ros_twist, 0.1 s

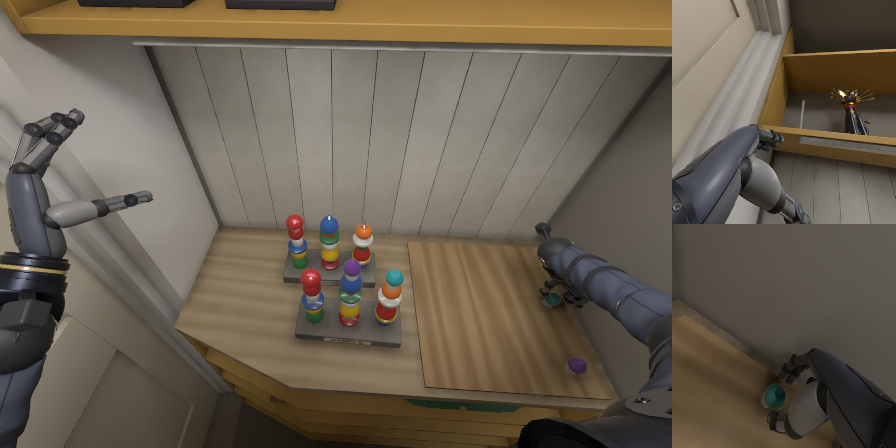R 380 -698 54, 0 0 -100, -33 -94 0, 46, tips 15 16 124, 24 78 125, 6 77 125, -10 41 65, -21 40 59. L 517 182 554, 72 -69 -3, -41 -39 -82, 96, tips 15 12 123, 21 -106 124, 4 -106 125, -13 -107 122, -28 -104 102. Camera 127 -20 787, 66 -17 -73, -25 -97 0

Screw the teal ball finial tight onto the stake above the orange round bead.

right_twist: {linear: {x: 0.001, y: 0.001, z: -0.026}, angular: {x: 0.00, y: 0.00, z: 0.00}}
right_gripper: {position: 0.038}
right_thumb: {thumb_x: 0.000, thumb_y: 0.000, thumb_z: 0.000}
right_index: {index_x: 0.001, index_y: -0.012, index_z: 0.000}
right_middle: {middle_x: 0.000, middle_y: -0.013, middle_z: 0.000}
right_ring: {ring_x: 0.000, ring_y: 0.000, ring_z: 0.000}
right_little: {little_x: 0.000, little_y: 0.000, little_z: 0.000}
left_twist: {linear: {x: 0.000, y: 0.000, z: 0.000}, angular: {x: 0.00, y: 0.00, z: 0.00}}
left_gripper: {position: 0.096}
left_thumb: {thumb_x: 0.000, thumb_y: 0.000, thumb_z: 0.000}
left_index: {index_x: 0.000, index_y: 0.000, index_z: 0.000}
left_middle: {middle_x: 0.000, middle_y: 0.000, middle_z: 0.000}
left_ring: {ring_x: 0.000, ring_y: 0.000, ring_z: 0.000}
left_little: {little_x: 0.000, little_y: 0.000, little_z: 0.000}
